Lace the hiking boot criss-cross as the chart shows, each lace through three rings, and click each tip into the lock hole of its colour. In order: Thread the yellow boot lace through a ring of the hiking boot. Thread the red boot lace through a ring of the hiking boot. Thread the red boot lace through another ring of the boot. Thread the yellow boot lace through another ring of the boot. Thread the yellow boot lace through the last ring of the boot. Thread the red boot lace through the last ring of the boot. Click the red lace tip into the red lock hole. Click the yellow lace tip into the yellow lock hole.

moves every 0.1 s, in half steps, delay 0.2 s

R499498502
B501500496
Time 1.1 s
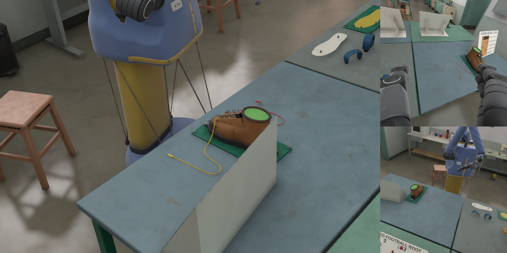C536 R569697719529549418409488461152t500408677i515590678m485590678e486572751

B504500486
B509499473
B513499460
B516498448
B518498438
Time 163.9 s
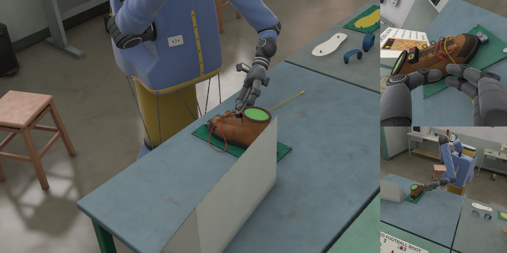C536 R525760618461550423469572562007t500484658i515514660m485514660e495630678

R472490486509502512500
R474494486506502509500e494494499
R483500490e505496513
R491504490e505502505
R493506489
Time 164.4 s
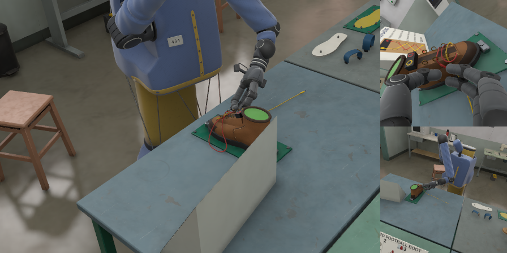C536 R520759615457551426465567566007t500484658i515514660m485514660e493628677

hold
R498500500
hold
hold
hold
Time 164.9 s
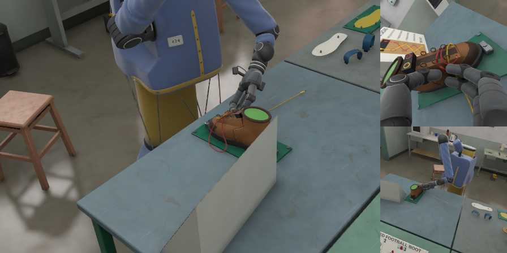C536 R519760613457551426465567566007t500484658i515513660m485514660e493628677

Ri500500501
hold
hold
hold
R498498500
R497500497
R497502495i500501501
R500498502
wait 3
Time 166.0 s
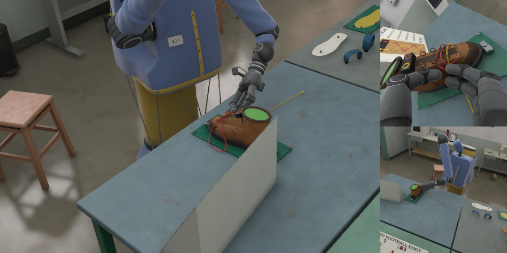C536 R519761613457551426465567566007t500484658i515513660m485514660e493629677

Ri500502501
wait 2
R498498500
R496500499
R495500497500500502500
R495500495i500502502
R500498502
Ri500502503
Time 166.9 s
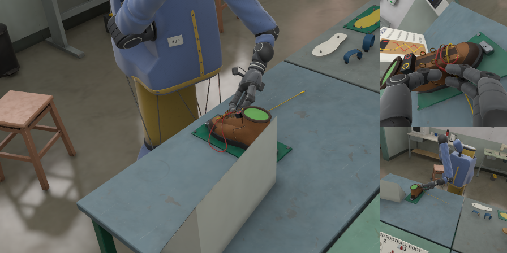C536 R519761612457551426465566566007t500484658i515513659m485514660e493629677

hold
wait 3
Rt500502500i500500502m500499500
Rt500505500i500496501m500495500
Ri500495500
R498496499t500504500i500495500m500495500
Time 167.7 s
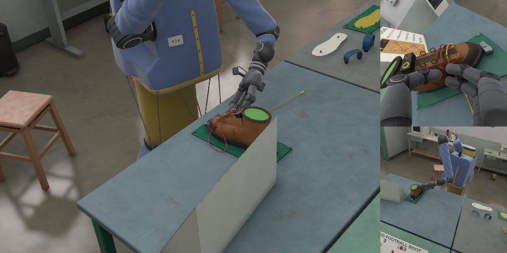C536 R519761613456551426465566566004t500486658i515513660m485513660e493629677

Rt500504500i500495500m500495500
Rt500504500i500500501m500495500
Rt500504500m500495500
R502496501t500504500m500496500
R504496507t500500499i500499500m500499499
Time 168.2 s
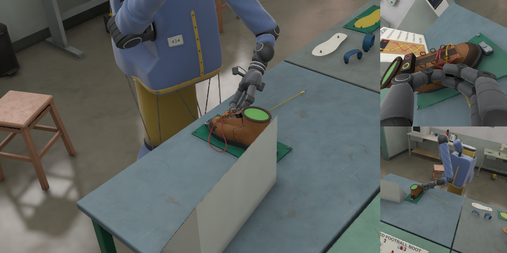C536 R519761613456551426465566566000t500492658i515508659m485506660e493629677

R505494511t500502498i500497499m500497498
R507492513t500504497i500495498m500495497
Rt500505497i500495498m500495497
hold
R500496502
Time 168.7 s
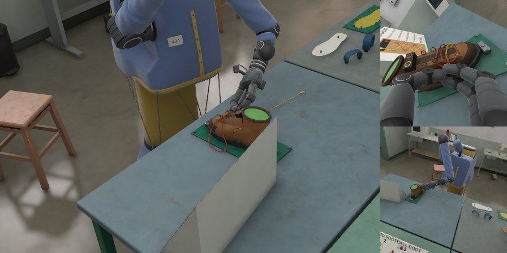C536 R520760615457551426465566566000t500493658i515506659m485505660e494628678

Rt500501499i500500501m500500499
Rt500499500m500501500
Ri500501500m500501500
hold
hold
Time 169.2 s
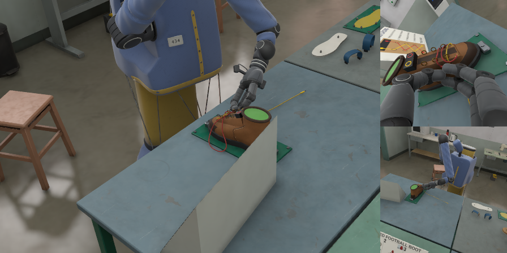C536 R520759615457551426465566566000t500492658i515507660m485506660e494628678

Rt500498500i500502500m500502500
Rt500495501i500505501m500506500
Rt500493501i500506501m500507500
Rm500506500
Rt500497500i500503500
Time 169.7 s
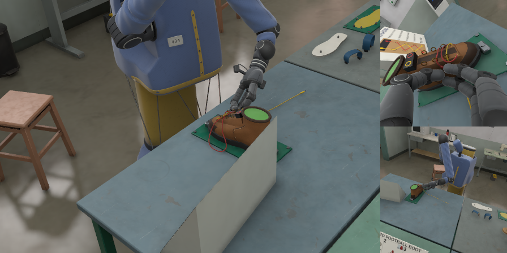C536 R520759614457551426465566566000t500488659i515511660m485511660e494628678

hold
hold
hold
hold
hold
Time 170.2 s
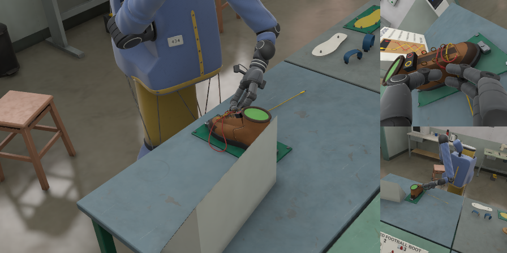C536 R520759614457551426465566566006t500485659i515514660m485514660e494628678

R504494507e500504492
R507490513e497506488
R508488517
R513490518502500500500
R530492520513500493500e486484503
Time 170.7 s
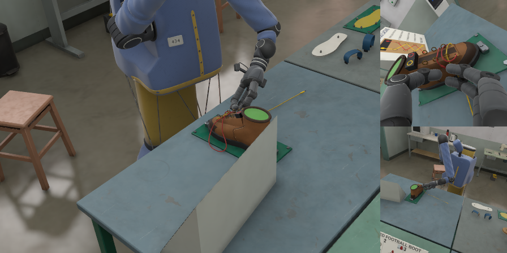C536 R521758616457551426465566566006t500485659i515514660m485514660e493628678

R544498520521500486500e474472513
R531498515518500489500e481478513
R512496507
hold
hold
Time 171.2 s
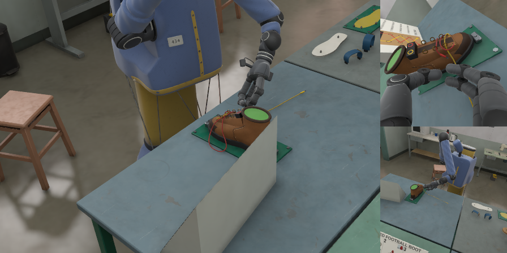C536 R528758620460562432469560574006t500485659i515514660m485514660e489624681

R482504492511488528500e510518483
R464508486524476554500e524534471
R465510484523480550500e525534475
R474508486512486534500
R483508490506492517500
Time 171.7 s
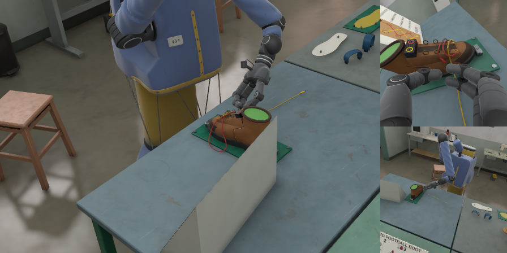C536 R522760617452558435446539575006t500485659i515514660m485514660e492628677

R487506491501498506500
hold
hold
hold
hold
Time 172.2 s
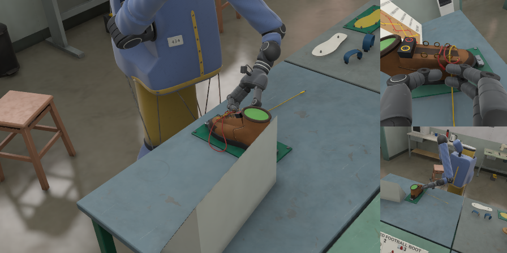C536 R519761615449556435441532574006t500485659i515514660m485514660e493630675

R500498502
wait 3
R498498500
R498500499
R498500499
R498500499
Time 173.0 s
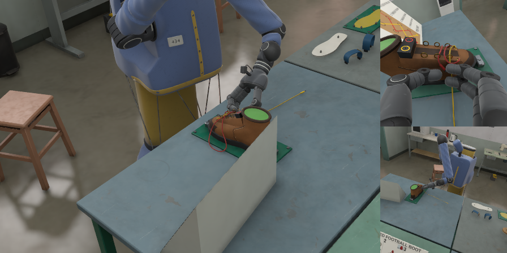C536 R519762614449556435441532574006t500485659i515514660m485514660e493630675

R498500499
R496502499498500500500
R496502499e510504506
R497500497e512500516
R497500497e509502510
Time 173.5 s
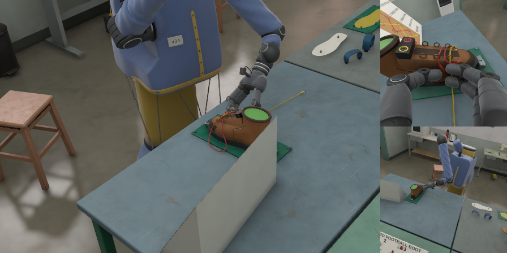C536 R518763613449556434441533574006t500485659i515513659m485514660e494630675

R500496502e500506492
hold
Ri500501501
R499498502500500500500
hold
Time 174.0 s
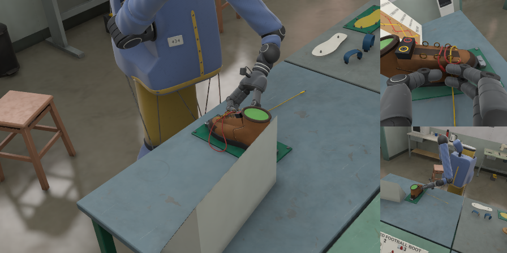C536 R518763613449555434441533574006t500485659i515514660m485514660e494630676

Ri500501501
hold
R498500499
R497500497i500501502
R497502497502500500500
R500498502500500500500
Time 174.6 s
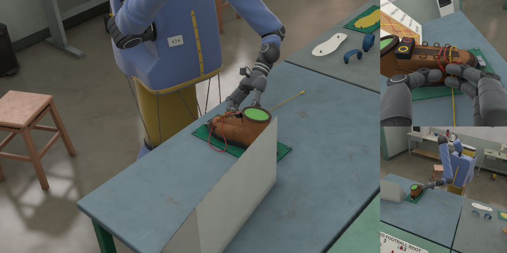C536 R518763613449555434441533574006t500485659i515513659m485514660e494630676

hold
hold
hold
hold
hold
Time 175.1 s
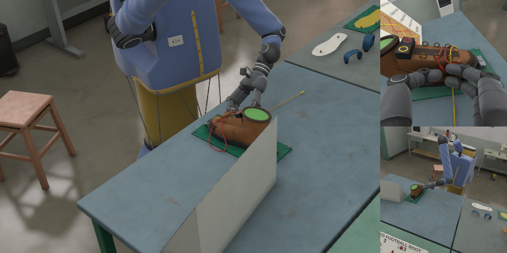C536 R518763613449555434441533574006t500485659i515514660m485514660e494630676

Rt500505500i500495500m500495500
hold
Rt500505500i500494500m500495500
Rt500504500i500495500m500495500
Rt500499500i500499500m500495500
Ri500499499m500495500
Rt500502498i500497498m500500499
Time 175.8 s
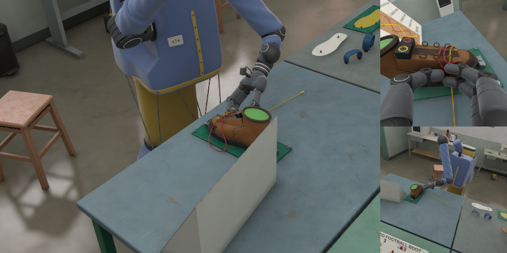C536 R518762614449555434441533574000t500490660i515511661m485507660e494630676

Rt500504498i500496499m500500499
Rt500506497i500495498m500499498
hold
hold
hold
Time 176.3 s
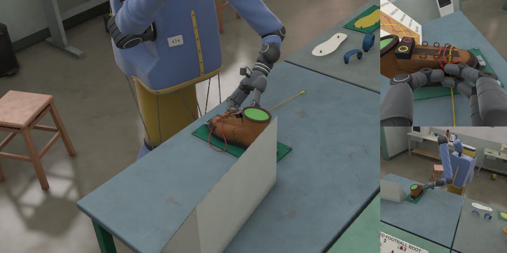C536 R518763613449555434441533574000t500490659i515511660m485505659e494630676

hold
hold
hold
hold
hold
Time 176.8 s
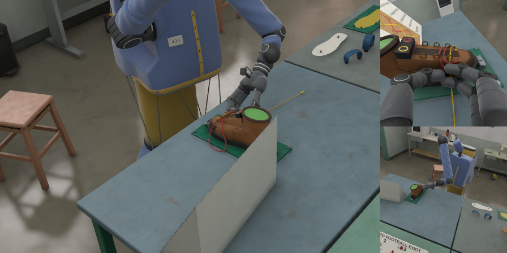C536 R518763613449555434441533574000t500490659i515511660m485505659e494630676

hold
hold
hold
hold
hold
hold
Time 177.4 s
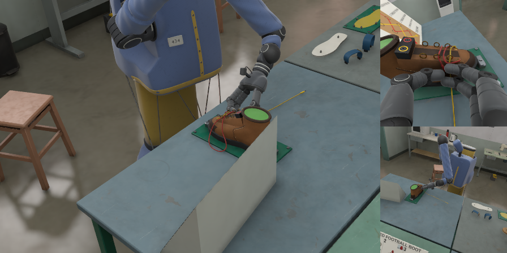C536 R518763613449555434441533574000t500491659i515511660m485505659e494630676

hold
R503494505
R506492509502500500500
R511492512501502496500
R518494514502504491500
R531496517502508485500
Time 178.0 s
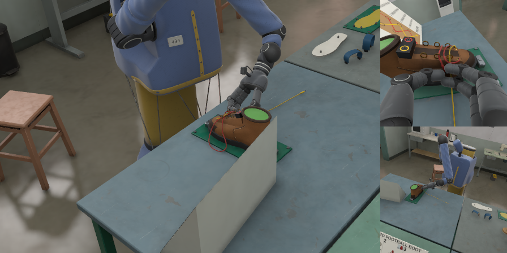C536 R519762614449556435441532574000t500491658i515511661m485505659e494630676

R540500521503510479500e496492507
R542504521506514476500e496486517
R542502521508518475500i500497499e489492497
R540506519508520473500e480504470
R539510517510522473500e475508457
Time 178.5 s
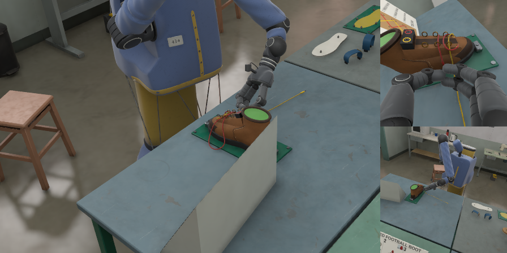C536 R527762619453565441453538580000t500493658i515507659m485505659e493628678

R539510517510522473500
R539508517510522473500
R540508519510522473500
R540508519510522473500t500501500i500501500m500500501
R540508519510522473500t500501500
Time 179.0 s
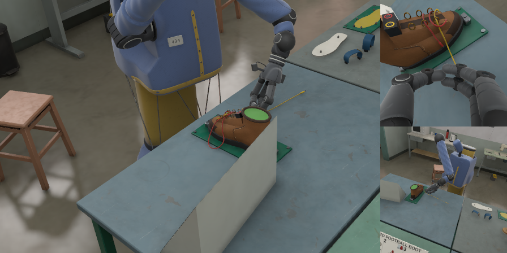C536 R540766624461582458483539591000t500493658i515506659m485505659e485630666

R539510517510522473500t500501500
R539510517508522473500i500499500
R540510519508522473500i500499500e470522452
R546512522510522475500e472534443
R551512524513522476500e478548435
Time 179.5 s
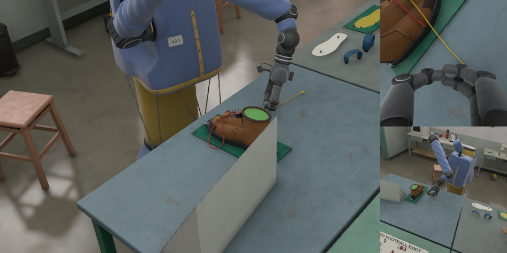C536 R551770629475593472512532594000t500492658i515507660m485506660e477634652

R560514524515524478500e488552443
R564516527516526480500e499550455
R567516531516526482500e504552458
R565516529516524482500e503552460
R558514525514522482500
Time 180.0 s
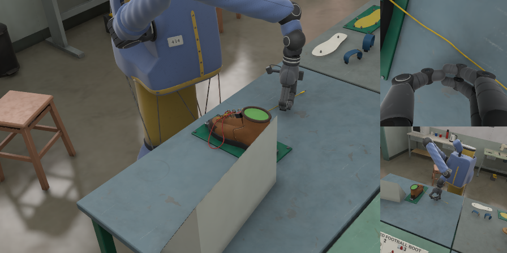C536 R567774636489599489539515591000t500492658i515507660m485506660e475647640

R548512521513518485500
R535510518508510490500
R527512516503504495500
R522512513
R517512512
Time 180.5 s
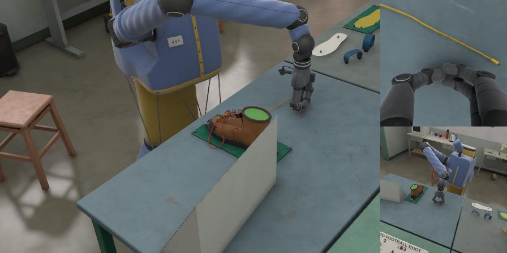C536 R579778642500600500553500585000t500492658i515507660m485506660e476655634

R510506508
hold
Rt500502499i500499499m500499499
Ri500498499m500498499
hold
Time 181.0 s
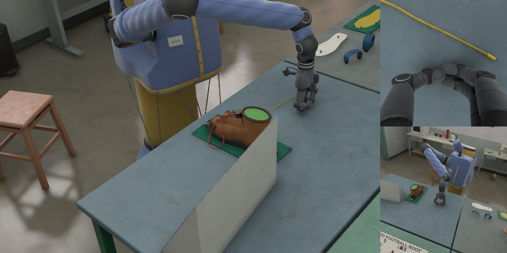C536 R583780644500600500554500584000t500492658i515506659m485505659e479657634

Rt500500499i500501500m500501500
Rt500496500i500505500m500505500
Rt500493501i500507501m500508501
Rt500493501i500507501
Rt500494501i500506501m500506501
Rt500495501i500505501m500505501
hold
Rm500503501
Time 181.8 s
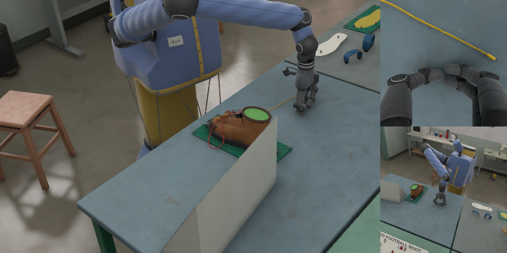C536 R583780644501600500554500584005t500485658i515513659m485513660e479657634

Ri500502501
Rt500499501
Rt500502500i500499500m500499500
Rt500504499i500498499m500498499
R501498504
R499486502
R496474501498500500500i500499500m500498500
R483466496493500504500t500498501i500500501m500501501
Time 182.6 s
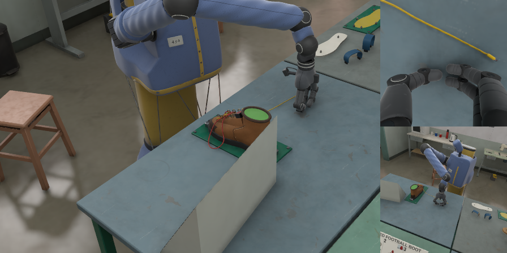C536 R583780644500600500554500584005t500487657i515514659m485513659e479657634

R469466491488502509500m500501501e500462527
R476478494e503472522
R491492498e506492509
R498500500499500502500e506506501
Re506506501
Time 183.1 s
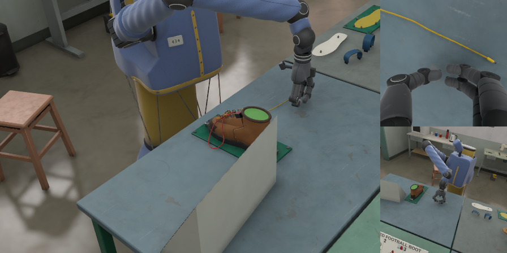C536 R578773642497600494555506584006t500485658i515514660m485513660e477650638

hold
R489490499497500503500
R453470485484502512500
R420450474472504519500
R406444472466504523500e499432562
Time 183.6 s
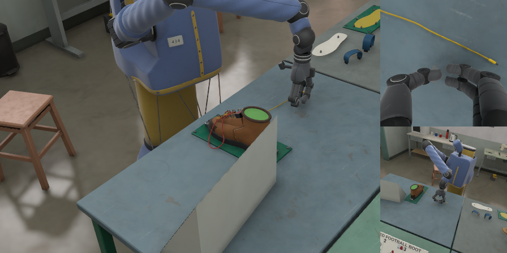C536 R577773642495600493554508584006t500485658i515514660m485513660e478649639

R404448468465506525500e506438566
R403456464463506526500e511448563
R403464464463504526500e517456562
R403472464464504528500e530446589
R403478466463506526500e547440624
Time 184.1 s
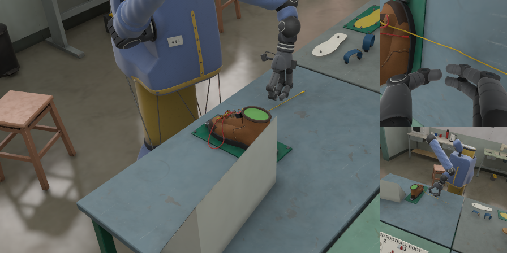C536 R549759630475589462552545572006t500485658i515514660m485514660e475630657

R399478467461506526500e550458609
R401480467465506525500e541486568
R437490476477504516500
hold
hold
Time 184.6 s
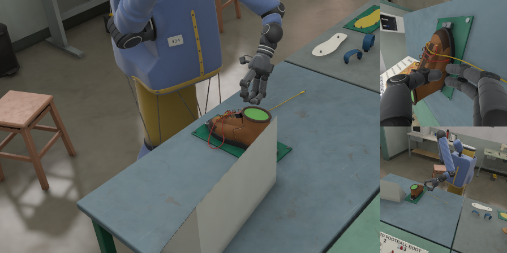C536 R523753620456566439542575551006t500485658i515514660m485514660e483621678

hold
hold
hold
R481506505495500505500e517500520
R461514508490500509500e527504524
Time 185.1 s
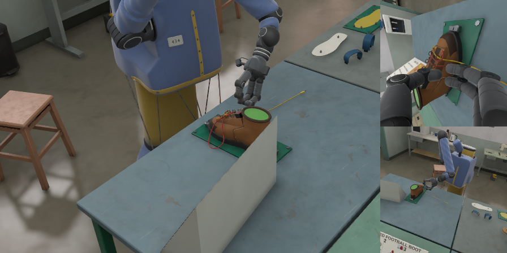C536 R522753620455564438541577549006t500485658i515514660m485514660e484621679

R459516508488500509500e522516497
R466514504490500509500e518522483
R475514498490500509500e523526484
R486510495489500507500e527530485
R493506496493500504500e517522486
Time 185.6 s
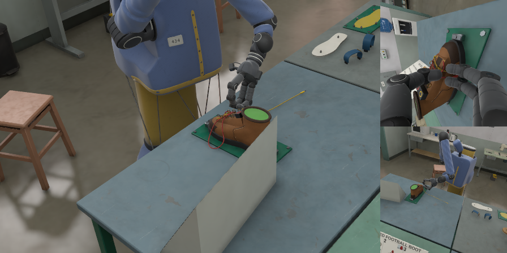C536 R513757620451555432535583543006t500485658i515514660m485514660e490624680

R495502495497500503500
R495502495
R495502497
R498500499
hold
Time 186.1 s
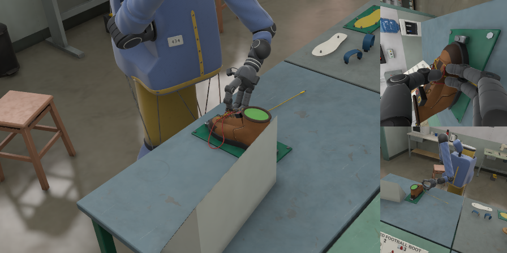C536 R511759618450551430533586539006t500485658i515514660m485514660e492627678

R500498502
hold
Rt500504500i500496500m500496500
Rt500505500m500495500
Ri500495500
Rt500504500i500495500m500496500
Rt500500499i500499500m500499500
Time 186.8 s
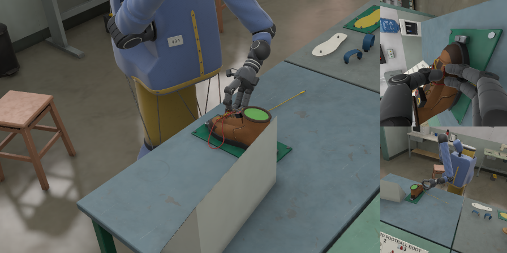C536 R511759617450551430533586539000t500489658i515510660m485510660e492627678

Rt500503499i500498499m500497499
Rt500505497i500496498m500495498
Ri500496498
hold
Rt500503498i500497498
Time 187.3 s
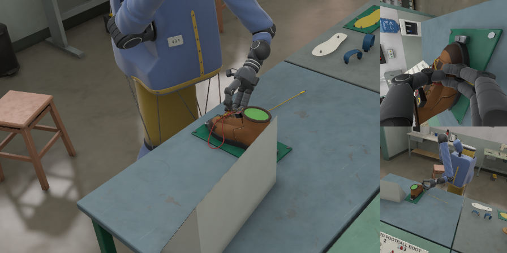C536 R511759617450551430533586539000t500493657i515506659m485505659e492627678

Ri500497499
hold
Rt500500501i500500501m500499500
R499496504503500495500t500499501m500500501e488490501
R496492507506500490500t500500501e473476507
R494488508507500488500t500503499i500498499m500498499e465470509
R496490509509500487500t500505497i500496497m500496497e462470505
R498490509509500487500t500505497e459476494
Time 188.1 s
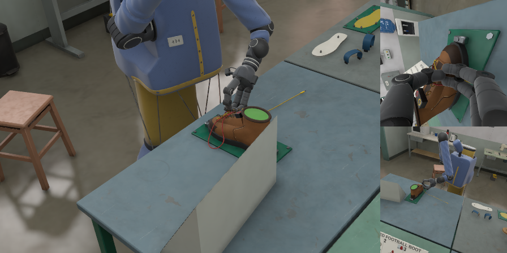C536 R510758618453556432538583542000t500493658i515506660m485506660e487623679

R498490507508500490500i500496498m500496498e459482483
R497494505504500493500t500501500i500499500m500498500e474492486
Rt500499501i500500501m500500501
hold
hold
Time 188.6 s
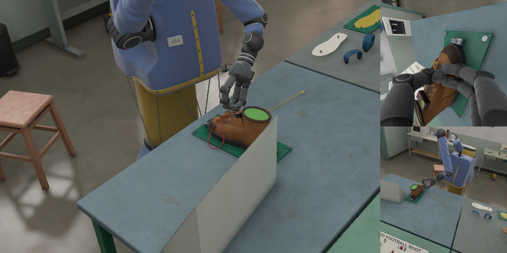C536 R510758620457563435544577546000t500493658i515506660m485506660e479618678

hold
hold
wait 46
R502496501500500502500
R507498502503500514500t500499500i500501499m500501499
R512500505506500523500t500497501i500503500m500503500
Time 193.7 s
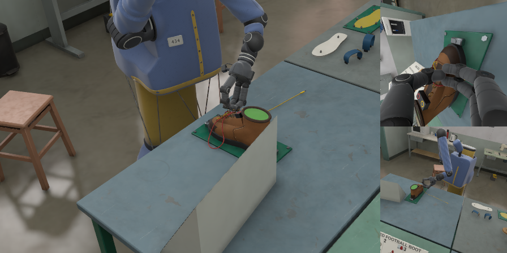C536 R510757620457563435543577547000t500493658i515506660m485506660e479618678

R514500505505500528500t500494500i500506500m500506500e558540502
R513498503505500528500i500506500m500506500e551546483
R507502502500500518500t500496500i500504500e540538486
R500502502498500509500
R499498502497500505500
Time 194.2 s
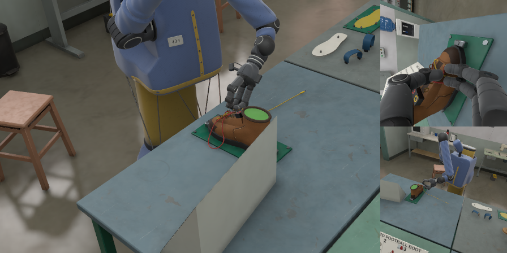C536 R512758620445555438526583550003t500487658i515512660m485512660e491626678

hold
hold
hold
R500500500
R498500500
R498500499
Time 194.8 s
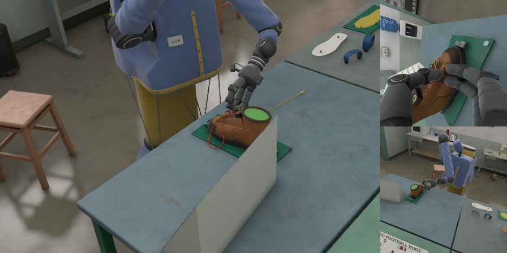C536 R512758620443553437524584549004t500486658i515512660m485513660e493627679

R498502499
R498502499498500500500
R498502499
R498500499
R498500499
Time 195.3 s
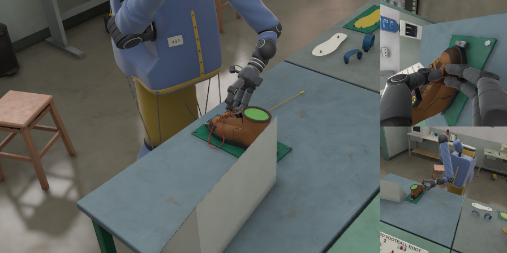C536 R512759619443553437524584548004t500486658i515512660m485513660e493628678

R498502499
R498502499498500500500
R498500499
R498500500
R498500500
